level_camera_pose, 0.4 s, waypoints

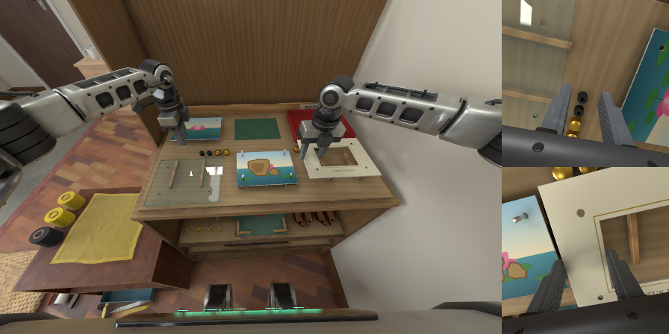R 196 399 374, 0 100 0, 100 0 6, 47. L -236 389 446, 0 100 0, -6 0 100, 32. Base. Camera 1272, 0 78 63, 100 0 0
R549600344500600500600500506047 L441597362500600500494500600032 B500500500

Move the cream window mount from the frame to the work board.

R554610344500600500600500506044
